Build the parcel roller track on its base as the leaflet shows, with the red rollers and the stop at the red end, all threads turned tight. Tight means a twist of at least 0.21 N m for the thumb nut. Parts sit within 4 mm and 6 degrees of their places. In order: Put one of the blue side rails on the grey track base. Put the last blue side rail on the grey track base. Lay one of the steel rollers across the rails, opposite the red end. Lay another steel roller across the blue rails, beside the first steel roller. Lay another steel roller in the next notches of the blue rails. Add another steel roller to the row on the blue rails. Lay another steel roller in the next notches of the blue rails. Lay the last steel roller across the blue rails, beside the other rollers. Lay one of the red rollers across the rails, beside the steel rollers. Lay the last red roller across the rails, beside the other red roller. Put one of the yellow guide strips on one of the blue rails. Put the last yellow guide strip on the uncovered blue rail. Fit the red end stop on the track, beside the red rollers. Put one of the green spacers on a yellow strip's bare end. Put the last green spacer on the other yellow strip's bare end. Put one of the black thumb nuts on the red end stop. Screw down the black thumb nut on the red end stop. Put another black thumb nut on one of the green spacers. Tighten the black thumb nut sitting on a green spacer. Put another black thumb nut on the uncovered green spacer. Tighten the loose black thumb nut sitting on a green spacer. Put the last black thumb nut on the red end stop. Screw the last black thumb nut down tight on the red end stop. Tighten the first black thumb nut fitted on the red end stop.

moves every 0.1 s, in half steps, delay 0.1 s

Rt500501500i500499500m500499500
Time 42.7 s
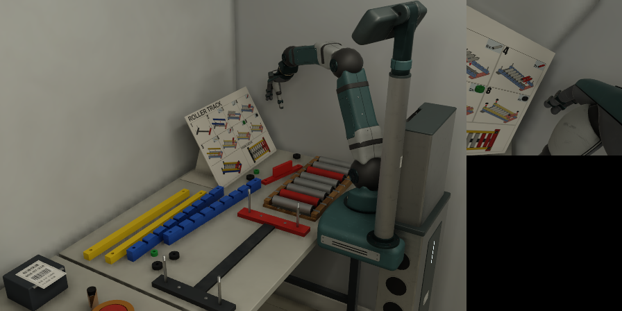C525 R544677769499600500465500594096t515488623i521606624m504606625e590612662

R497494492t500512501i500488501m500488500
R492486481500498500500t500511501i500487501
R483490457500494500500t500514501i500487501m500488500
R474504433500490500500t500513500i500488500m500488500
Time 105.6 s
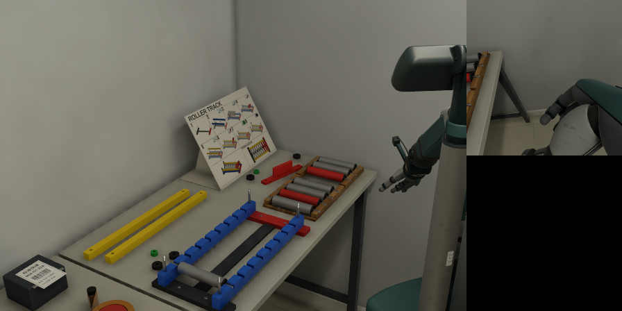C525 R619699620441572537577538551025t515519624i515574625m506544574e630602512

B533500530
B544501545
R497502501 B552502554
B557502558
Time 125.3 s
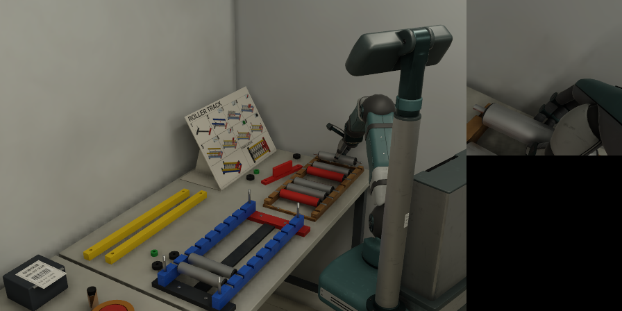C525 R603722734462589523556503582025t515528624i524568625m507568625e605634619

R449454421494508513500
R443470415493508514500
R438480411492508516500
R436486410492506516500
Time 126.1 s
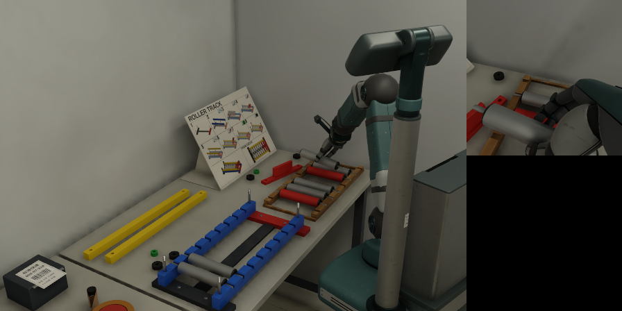C525 R578709699446581521562522575025t515528624i524568625m507568625e598612591

R434490409490504513500
R434490409490502513500
R436490410490502513500
R434490409490500513500t505529489m499485494
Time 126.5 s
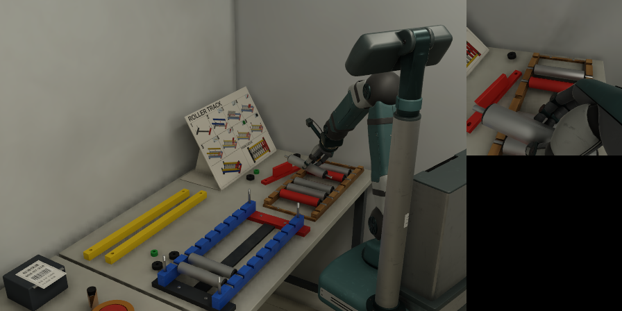C525 R565706679438577518561533572025t514528624i524568625m507568625e596606578

R434490411488500512500
R434488409488498512500
R434488409489496510500
R433490408489496510500
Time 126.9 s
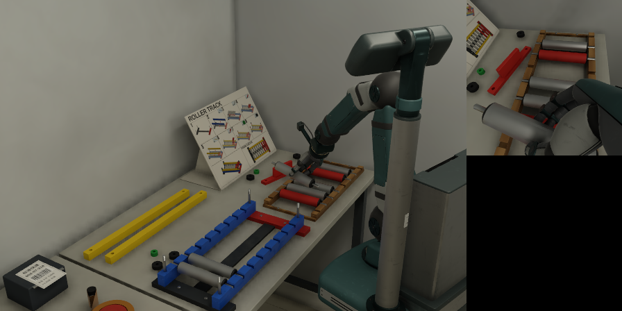C525 R551704660432572512558544568025t515528624i524568625m506568625e597603565

R432490410487496509500
R433488408488494507500
R433488408488492507500
R433490408486492507500
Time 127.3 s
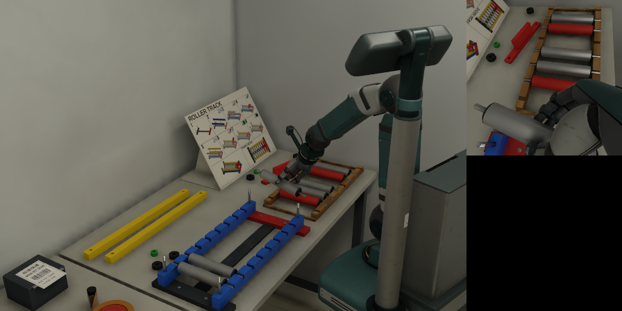C525 R538702641427568504553553566025t515528624i524568625m506568625e600602555

R431490408487492505500
R431488408487490505500
R432488406487490505500
R432488406488490503500
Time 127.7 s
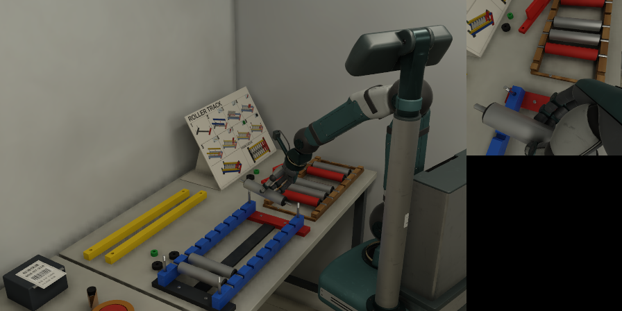C525 R524699621424565494547561564025t515528624i524568625m506568625e604602550

R432488406488488503500
R432490406488490501500
R434494407487490500500
R436502410487490498500
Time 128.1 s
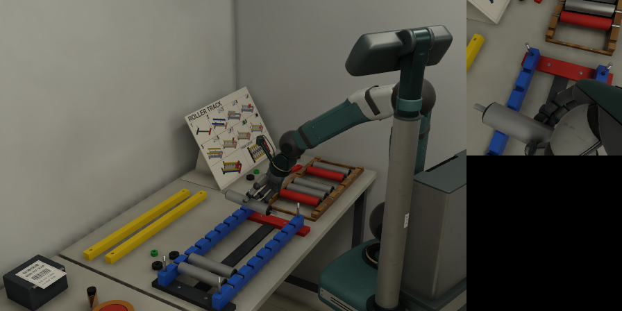C525 R510697602424562482541568561025t515528624i524568625m506568625e605602550

R439514414489492499500
R446530422491494500500
R454544434492494498500
R466558451
